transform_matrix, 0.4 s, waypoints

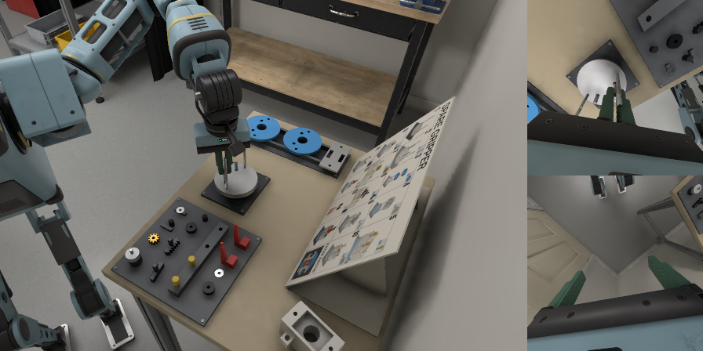R 428 -55 1186, 0 0 -100, 0 100 0, 110. L 237 531 936, 0 0 -100, -31 -95 0, 7. Base. Camera 784 299 1554, -58 35 -74, 50 87 3
right matrix: -1.000 0.001 0.000 0.428 0.001 1.000 0.001 -0.055 0.000 0.001 -1.000 1.186; gripper: 0.110
left matrix: 0.951 -0.308 0.000 0.237 -0.308 -0.951 0.002 0.531 0.000 -0.002 -1.000 0.936; gripper: 0.007
base: 0.000 0.000 0.000

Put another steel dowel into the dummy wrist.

right matrix: -1.000 0.001 0.000 0.429 0.001 1.000 0.001 -0.054 0.000 0.001 -1.000 1.186
left matrix: 0.951 -0.308 0.000 0.237 -0.308 -0.951 0.002 0.531 0.000 -0.002 -1.000 0.927; gripper: 0.000
